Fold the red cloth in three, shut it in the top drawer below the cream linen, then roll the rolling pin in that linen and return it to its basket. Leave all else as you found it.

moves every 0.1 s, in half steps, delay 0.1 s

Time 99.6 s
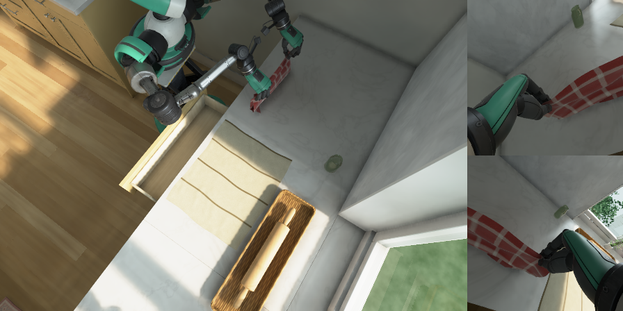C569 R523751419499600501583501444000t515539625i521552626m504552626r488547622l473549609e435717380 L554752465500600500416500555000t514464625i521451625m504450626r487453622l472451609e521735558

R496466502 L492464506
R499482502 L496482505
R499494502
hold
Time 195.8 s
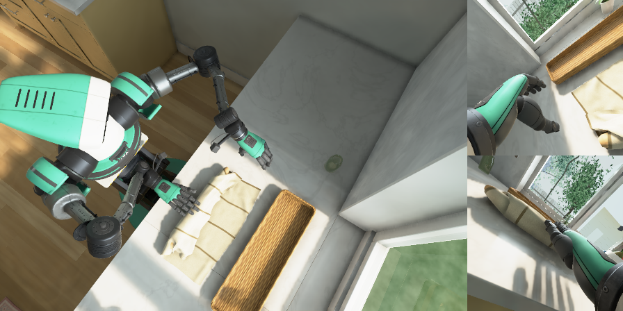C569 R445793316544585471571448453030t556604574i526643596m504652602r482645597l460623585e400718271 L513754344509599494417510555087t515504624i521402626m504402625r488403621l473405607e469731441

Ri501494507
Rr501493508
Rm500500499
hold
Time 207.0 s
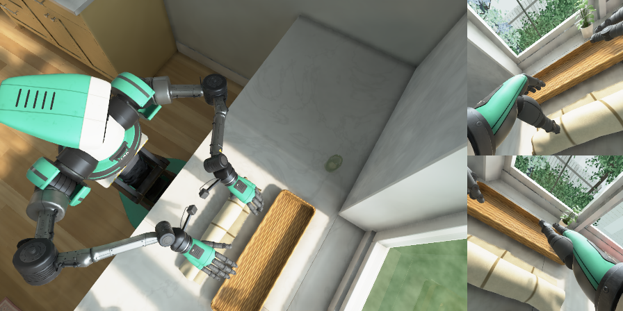C569 R477762263518598500582485444035t567596578i526643598m504648607r483641602l462619590e367700254 L504763304507598484417515553094t515507624i521398626m504399625r488399621l472402606e477735410

R497502503t494503500
R491516513495500496500i500500499l500501499e497508495
R483534525487500491500i500499500m500499500e495520488
R472558544479502484500i500499500m500499500e499526486
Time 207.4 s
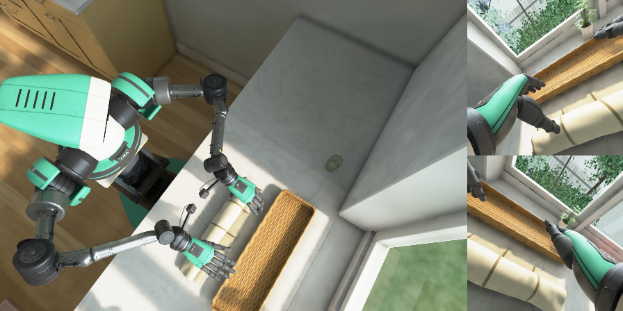C569 R476764264520598498581482445027t556604575i526641601m504650606r482645598l460623585e366701254 L504763304507598484417515553094t515507624i521398626m504399625r488399621l472402606e477735410

R463576558474502478500i501503496m500504495
R459586568471502475500i501505494
R461586566473502476500 L500498500
R471580552479502482500
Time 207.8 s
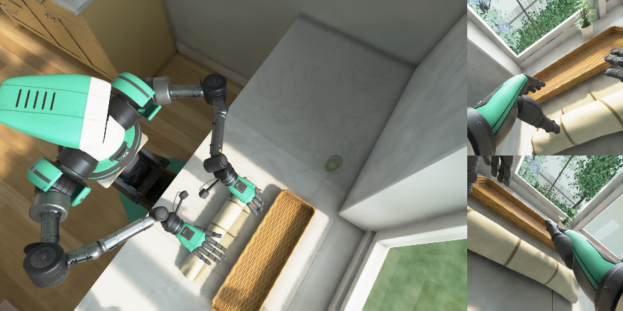C569 R469779275534592480576461449027t555604575i527640601m504650606r482645598l460623585e369707252 L504763304507598484417515553094t515507624i521398626m504399625r488399621l472402606e477735410

R481572534485500487500i500499500m500499500
R490556515492500493500i500503496
R496542505m500503496
R508522494
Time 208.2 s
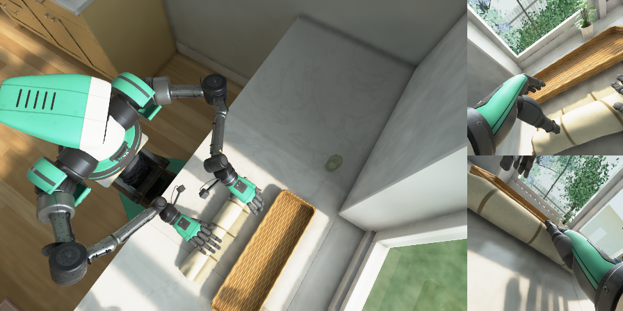C569 R466792281542587473572450452025t555604575i526640601m504647609r482645598l460623585e378716253 L504763304507598484417515553094t515507624i521398626m504399625r488399621l472402606e477735410

R519510487i500499500m500505493
R534506476i500500499m500504494
R543506469t501499501i500500499
R547504467i501505493m500499500
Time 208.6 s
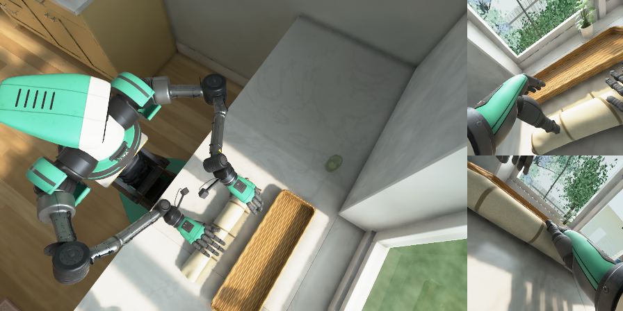C569 R471792278543586473572449452026t555605573i526640601m504651605r482645598l460623585e379717253 L504762304507598484417515553094t515507624i521398626m504399625r488399621l472402606e477735410

R549502465t501498502i501505491m500499500
R549504465t502498503i501504494m500499500
R549504465t502497503i500500499m500506493e521502513
R547504467t503497503
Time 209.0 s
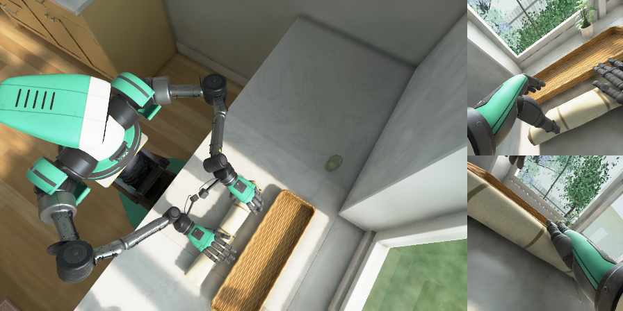C569 R481792271543586473572450452026t554605573i527644595m504647610r482645598l460623585e381718254 L504762304507598484417515553094t515507624i521398626m504399625r488399621l472402606e477735410

R543504469
R535506475t503498502
R526508483m500499500
R515510489
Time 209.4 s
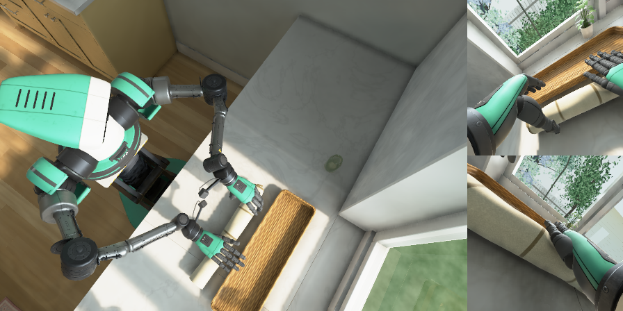C569 R488791266542587473572450452030t557603575i527643597m504651605r482645598l460623585e384718256 L504762304508598484417515553094t515507624i521398626m504399625r488399621l472402606e477735410

R507512495m500499500
Rm500505494
Rt499500500
Rm500506493
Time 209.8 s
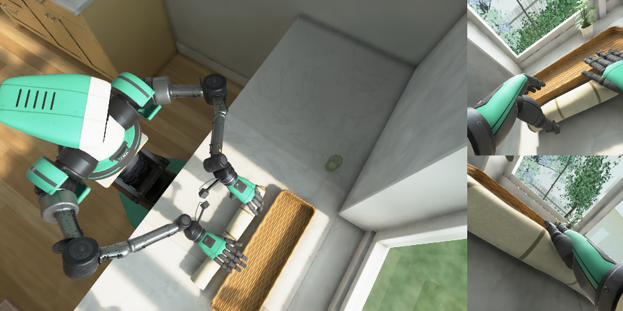C569 R490790266542587473572450452028t557603576i527643597m504648608r482645598l460623585e385719257 L504762304507598484417515553094t515507624i521398626m504399625r488399621l472402606e477735410

Rt500501499 L504512498500500503500
L505532497503502505500
Rm500499500 L510558495506502508500e500512494
Rm500503496 L511576494506504511500
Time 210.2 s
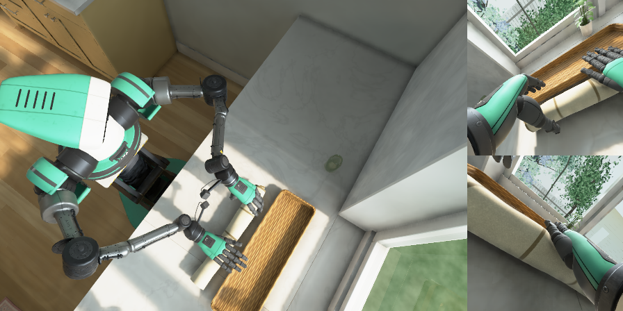C569 R490791266542587473572450452028t556604574i527643597m504650606r482645598l460623585e385719257 L504766304505599485417512554094t515507624i521398626m504399625r488399621l472402606e477736410

L509580492505504510500
R500512497 L508578494505502507500
L507562495
L503546497502500501500
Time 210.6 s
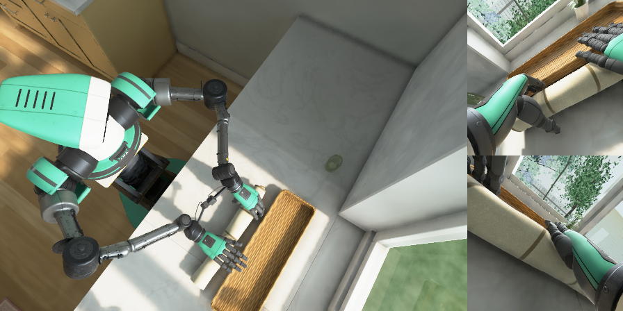C569 R490791266542587473572450452028t556604574i527643597m504650606r482645598l460623585e385719257 L505782303499599489417505556094t515507624i521398626m504399625r488399621l472402606e477741408

Rm500499500 L501530498
Rm500503496 L501514498
hold
hold
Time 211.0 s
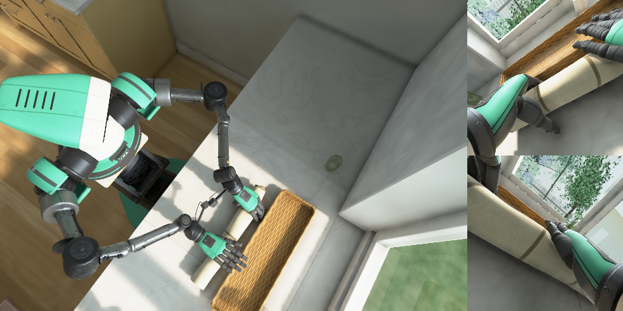C569 R490791266542587473572450452027t556604574i527643597m504649608r482645598l460623585e385719257 L506787303499599489417505556094t515507624i521398626m504399625r488399621l472402606e477744408

Rt499500500
hold
hold
L503500497
Rt502499500
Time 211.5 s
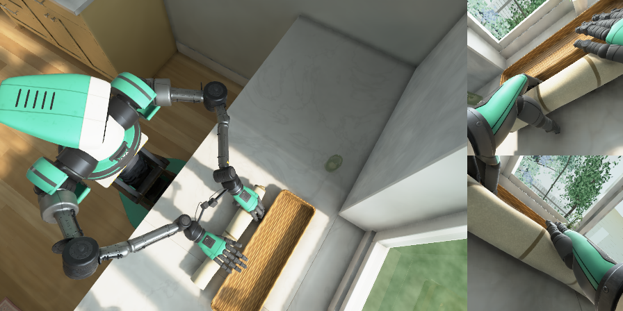C569 R490791265542587473572450452027t554604574i527643597m504650606r482645598l460623585e385719257 L506787303499599489417505556094t515507624i521398626m504399625r488399621l472402606e477744408

hold
hold
Rt503499501 L504502498t500494500i500503500m500505500r500506500l500506503
L505500497t500489500i500509500m500511500r500511500l500511504
L505500497t500489500i500510500m500512500r500512500l500512503
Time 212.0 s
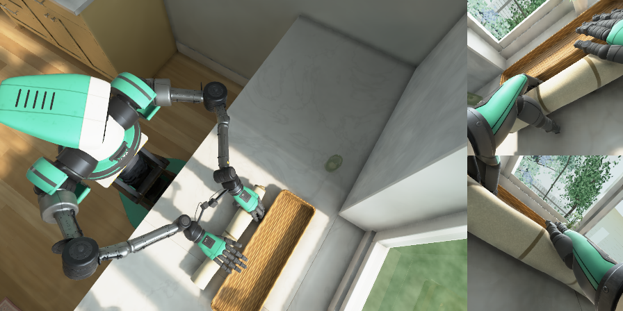C569 R490791265542587474572450452028t555604574i527643597m504650606r482645598l460623585e385719256 L506787302499599489417505556091t515506625i521400626m504400625r488400621l473404606e477744407

L505498497t500490500i500509500m500512500r500512500l500512501
Lt500489500i500510500m500512500r500512500
R498508496 Lt500489500i500509500m500512500r500512500
R495492493t499500500 L501500498t500490500i500509500m500512500r500511500
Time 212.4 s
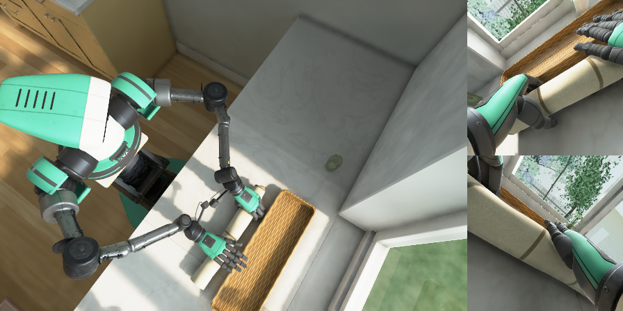C569 R490791266542587473572450452028t557603575i527643597m504650606r482645598l460623585e385719257 L507787302499599489417505556062t515492625i521413626m504416625r488416622l473421610e477743407

R489472485 Lt500491500i500510500m500505500r500505500l500502499
R472446468 Lt500497500i500505500m500506500r500504500
R456428453502500501500 Lt500502499i500506499l500503500
R452424464511500509500e421464471 Lt501490499i500507499m500505499r500506500l500505500
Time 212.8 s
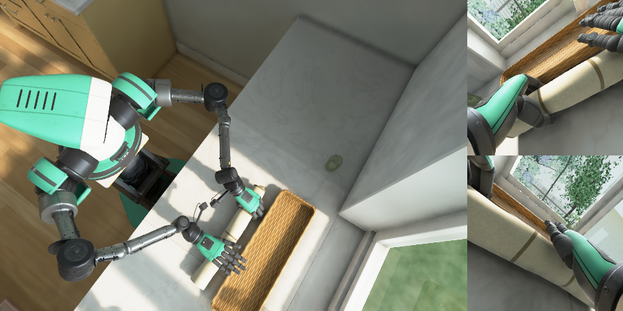C569 R488786262541587473573450452028t556604575i527643597m504650606r482645598l460623585e381715255 L507787302498599489417505556048t515486625i521422626m504423626r488425622l473423609e477744407

R462428483521498518500e437464484 Lt501479497i500511498m501506498
R476436506527498524500 Lt502470494i500514497m501507497
R487446518527498524500 Lt502471494m500508498l500502500
R493456520524498521500 Lt502474494i499515497m500509498r500504500l500503500
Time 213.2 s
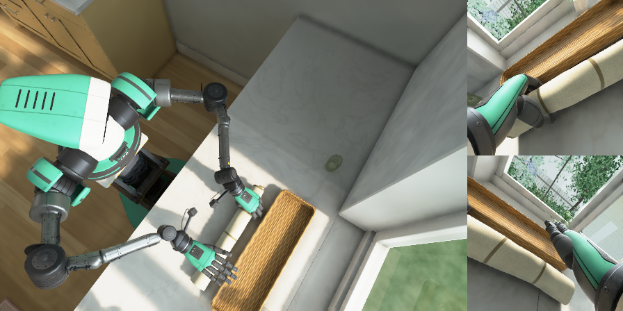C569 R479772258532593483577464448028t556603574i527643597m504650606r482645598l460623585e368707251 L507787302499599489417505556042t516483624i521425625m504426625r487429622l473428609e477744407

R493464518521498518500
R494474513517498514500 Li499516497
R495480509511500509500
R497490503506500505500 Lt502475494
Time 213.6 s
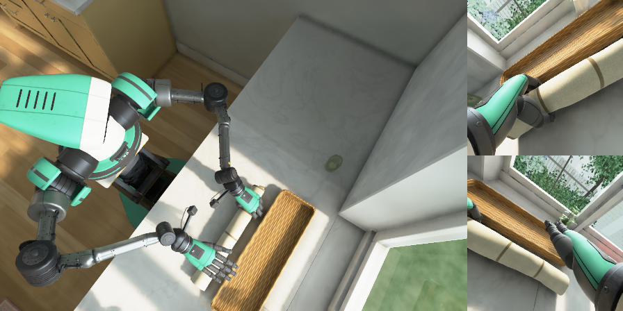C569 R477764262520598498581482445028t556603574i527643597m504650606r482645598l460623585e367702253 L507787302499599489417505556041t516482624i521425625m504427625r487430622l473431609e477744407

R499496502
Lr500503499
hold
hold
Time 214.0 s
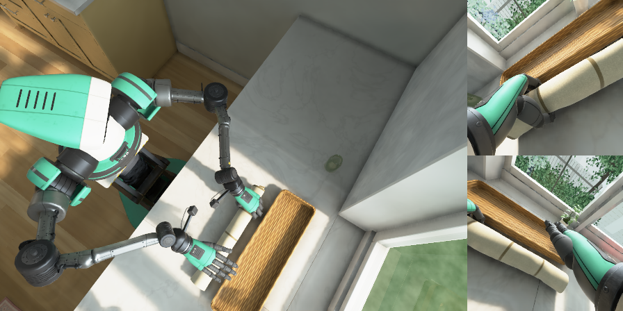C569 R477763263518598500582485444028t556603574i527643597m504650606r482645598l460623585e367702253 L507787302499599489417505556041t516482624i521425625m504427625r487430622l473431609e477744407

Lm500509498
hold
L499494502t502474494l500501500
L497494503
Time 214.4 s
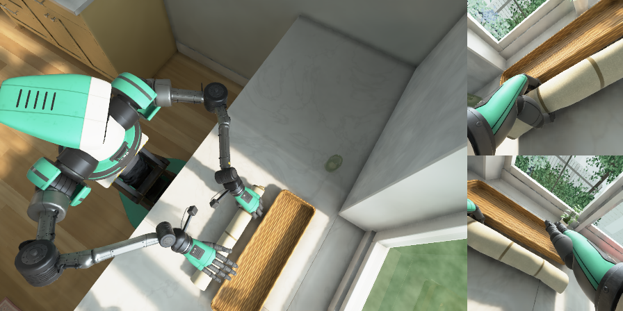C569 R477763263518598500582485444028t556603574i527643597m504650606r482645598l460623585e367702253 L507787302499599489417505556040t516482624i521425625m504427625r487431622l473431609e477744407

Lt502475494
hold
Lt501476495
hold
hold
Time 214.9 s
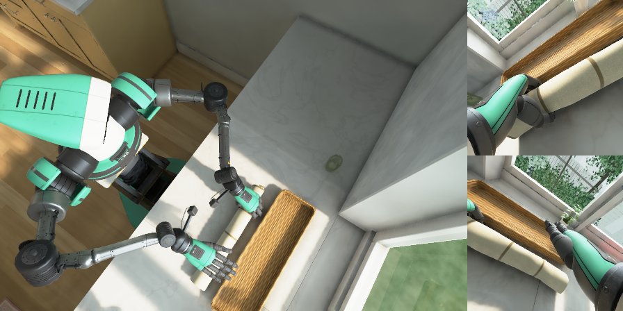C569 R477763263518598500582485444028t556603574i527643597m504650606r482645598l460623585e367702253 L507786302499599489417505556040t516482624i521425625m503427626r487431622l473432609e477743407

Lt501477495i500515497
Rt503499501i500499502
Rt518481511i498491510m500498501r501498502
Rt521453530i496479519m500482512r502490509l502497503
Rt499425543i496472521m500466517r504477517l505491510
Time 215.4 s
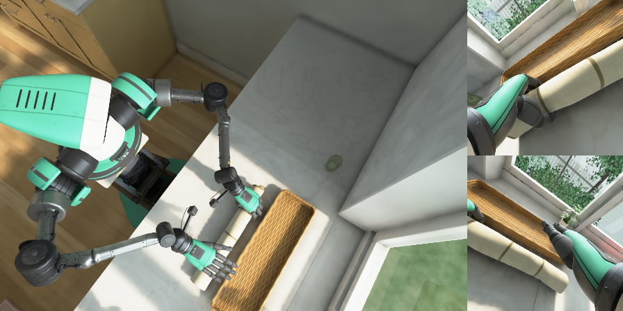C569 R477764263518598500582485444035t567593582i525638603m504647609r483643600l460623585e367702253 L507786302499599489417505556040t516482624i521425625m503427626r487431622l473432609e477743407

Rt456411539i497474516m500464513r504476517l509485514
Rt442430521i498483509m500479506r503476513l509485513
Rt460462504i499491504m500489501r501483507l506490507
Rt484482497l503496503
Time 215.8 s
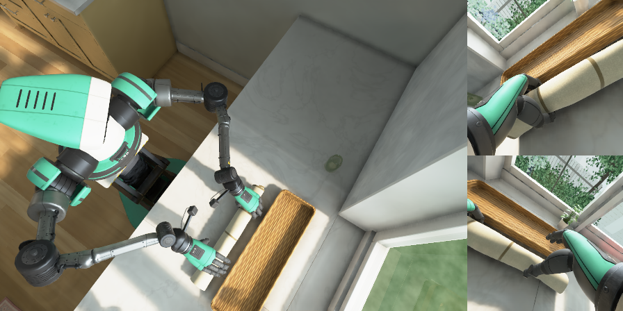C569 R477764263518598500582485444090t537505626i522610623m504611625r487617618l469609599e367702253 L507786302499599489417505556040t516482624i521425625m503427625r487431622l473432609e477743407

Rt491493498r500496501l501499501
hold
hold
hold
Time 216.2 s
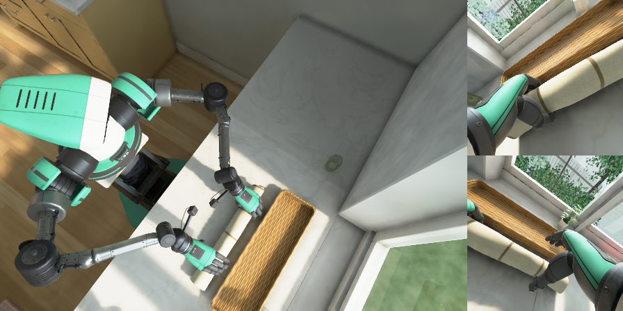C569 R477764263518598500582485444096t516488623i521606624m504606625r487607621l472605602e367702253 L507786302499599489417505556040t516482624i521425625m503427625r487431622l473432609e477743407

hold
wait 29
R500518500502500504500t500504501i500496501m500496500r500497500l500498501
R503540500505500507500t500507502i500494502m500498501r500495500l500497502
R505564497506498508500t500503501i500497501m500496500
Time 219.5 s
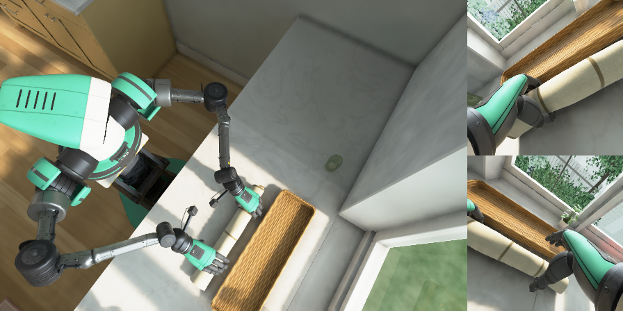C569 R477764263517599501582486444096t515489623i521605624m504605625r487606622l472604603e367703253 L507786302499599489417505556040t516482624i521425625m503427625r487431622l473432609e477743407

R507576495508498509500m500498500
R504576495505498510500e524524500 Lr501503500
R503566497503500505500
R501548498
